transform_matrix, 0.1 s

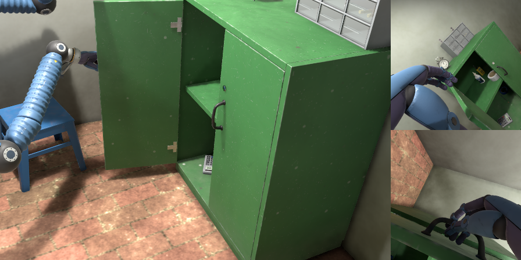R 825 96 548, 75 -40 -53, 48 87 2, 0, tips 18 48 142, 25 62 144, 5 44 141, -10 45 138. L 717 50 957, 40 -13 -91, -86 28 -42, 116, tips 15 27 139, 23 -111 142, 6 -111 142, -11 -112 137. Camera 723 -1621 1395, 23 80 -55, 97 -24 5
right matrix: -0.454 0.484 0.748 0.825 0.274 0.875 -0.399 0.096 -0.848 0.024 -0.530 0.548; gripper: 0.000; thumb: 0.018 0.048 0.142; index: 0.025 0.062 0.144; middle: 0.005 0.044 0.141; ring: -0.010 0.045 0.138
left matrix: -0.305 -0.864 0.401 0.717 -0.952 0.277 -0.126 0.050 -0.002 -0.420 -0.907 0.957; gripper: 0.116; thumb: 0.015 0.027 0.139; index: 0.023 -0.111 0.142; middle: 0.006 -0.111 0.142; ring: -0.011 -0.112 0.137

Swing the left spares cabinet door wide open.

right matrix: -0.457 0.484 0.747 0.824 0.267 0.875 -0.404 0.103 -0.849 0.015 -0.529 0.547; gripper: 0.004; thumb: 0.016 0.035 0.144; index: 0.024 0.065 0.143; middle: 0.005 0.052 0.142; ring: -0.010 0.053 0.138
left matrix: -0.304 -0.864 0.401 0.717 -0.953 0.278 -0.124 0.050 -0.004 -0.420 -0.908 0.957
